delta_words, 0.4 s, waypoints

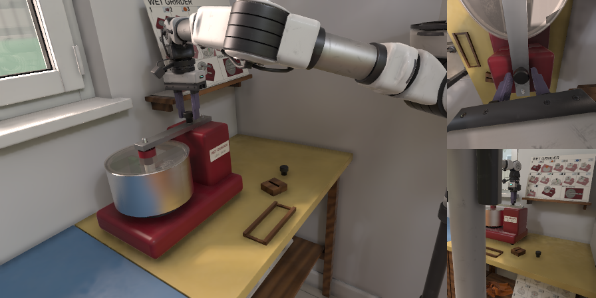R -119 228 833, -1 100 1, -88 -1 48, 39. Base. Camera 498, -3 38 92, 100 8 0

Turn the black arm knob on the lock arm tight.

R right 0 tipaway 0 close 22 B500500500
